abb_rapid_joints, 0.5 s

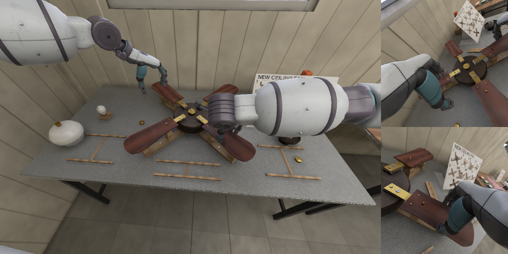R joints 117 35 -104 125 52 -103 130, 620 -87 143, 1 0 -100, 77 -64 1, 68, tips 22 15 154, 30 100 155, 6 106 155. L joints 143 62 -119 106 99 -44 1, 742 271 276, 0 0 -100, -77 64 0, 78, tips 21 -9 153, 30 -107 155, 6 -108 154. Torso joints 429. Base. Camera 217 13 620, 66 11 -75, 16 -99 0
T_ROB_R: MoveAbsJ [117.3,35.4,-104.0,125.2,52.3,-103.3,130.2], vmax, fine, tool0;
T_ROB_R: g_MoveTo 68.1;
T_ROB_R: Set_thumb [21.6,14.7,153.7];
T_ROB_R: Set_index [29.9,100.1,154.9];
T_ROB_R: Set_middle [5.8,106.4,154.7];
T_ROB_L: MoveAbsJ [143.5,61.7,-119.3,106.0,99.0,-43.6,1.1], vmax, fine, tool0;
T_ROB_L: g_MoveTo 78.2;
T_ROB_L: Set_thumb [21.4,-8.9,153.4];
T_ROB_L: Set_index [30.0,-107.2,154.7];
T_ROB_L: Set_middle [5.7,-107.9,154.3];
Set_torso [429.0];
Set_base [0.0,0.0,0.0];

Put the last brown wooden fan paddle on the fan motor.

T_ROB_R: MoveAbsJ [117.4,35.4,-103.9,125.2,52.5,-103.4,130.1], vmax, fine, tool0;
T_ROB_R: g_MoveTo 79.1;
T_ROB_R: Set_thumb [21.5,8.3,153.5];
T_ROB_R: Set_index [30.0,107.0,154.9];
T_ROB_R: Set_middle [5.8,107.2,154.5];
T_ROB_L: Set_thumb [21.5,-8.6,153.4];
T_ROB_L: Set_index [29.9,-106.9,154.7];
T_ROB_L: Set_middle [5.7,-108.1,154.3];
Set_base [-0.1,0.0,0.0];
